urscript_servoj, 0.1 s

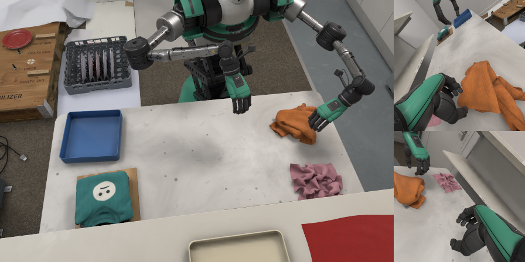R joints 110 59 -76 124 71 -81 54, 525 -145 185, 0 0 -100, 98 18 0, 40, tips 15 20 124, 21 74 125, 4 74 125, -13 75 121, -28 77 109. L joints 91 34 -59 61 100 -85 -63, 648 166 86, 0 0 -100, -7 100 0, 33, tips 15 -23 124, 21 -71 125, 4 -72 125, -12 -72 122, -28 -74 109. Torso joints 123. Base. Camera 1124 -543 1093, -50 19 -85, 33 94 2
servoj([1.9216, 1.0312, -1.3214, 2.1561, 1.2324, -1.4172, 0.9439]) # right
rq_move(149) # right
set_thumb([0.015, 0.020, 0.124]) # right
set_index([0.021, 0.074, 0.125]) # right
set_middle([0.004, 0.074, 0.125]) # right
set_ring([-0.013, 0.075, 0.121]) # right
set_little([-0.028, 0.077, 0.109]) # right
servoj([1.5840, 0.5902, -1.0294, 1.0657, 1.7503, -1.4841, -1.0994]) # left
rq_move(167) # left
set_thumb([0.015, -0.023, 0.124]) # left
set_index([0.021, -0.071, 0.125]) # left
set_middle([0.004, -0.072, 0.125]) # left
set_ring([-0.012, -0.072, 0.122]) # left
set_little([-0.028, -0.074, 0.109]) # left
set_torso([0.123])
set_base([0.000, 0.000, 0.0000])

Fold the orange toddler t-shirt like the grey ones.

set_thumb([0.015, 0.019, 0.124]) # right
servoj([1.6028, 0.5362, -1.0486, 0.9479, 1.7798, -1.5635, -1.2852]) # left
rq_move(164) # left
set_little([-0.027, -0.074, 0.109]) # left
